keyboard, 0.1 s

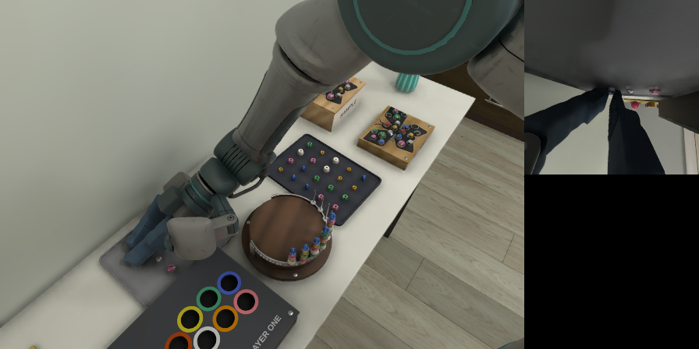R -212 543 264, -74 50 -45, 43 -16 -89, 7. Base. Camera 565, 0 78 63, 100 0 0

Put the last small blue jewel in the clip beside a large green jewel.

> r4
